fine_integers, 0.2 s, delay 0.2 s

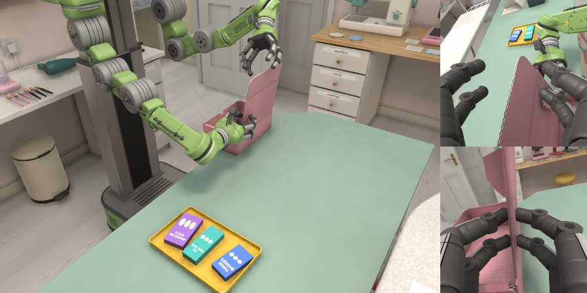R 642 -42 925, -5 99 -13, 98 3 -18, 3, tips 19 -11 143, 18 8 142, -18 8 143, -18 -9 143. L 657 -3 1109, 39 -80 -46, -89 -19 -42, 65, tips 18 40 146, 18 -41 147, -18 -40 147, -18 41 147. Base. Camera 1199 -888 1517, -51 64 -57, 79 61 -3
64235,-4237,92464,-13590,-11929,-9801,270,1863,-1111,14298,1842,758,14237,-1842,844,14305,-1842,-932,14291,65682,-264,110904,16931,-17605,14127,6475,1814,3998,14636,1842,-4077,14672,-1842,-4044,14686,-1842,4056,14664,0,0,0

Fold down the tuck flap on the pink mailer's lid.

64244,-4243,92441,-13585,-11932,-9806,0,1860,274,13602,1842,-1314,13032,-1842,-1520,12951,-1842,1313,13100,66131,-2246,108905,18244,-14101,10822,6490,1814,4007,14636,1842,-4134,14671,-1842,-4038,14691,-1842,4009,14621,-1,1,0
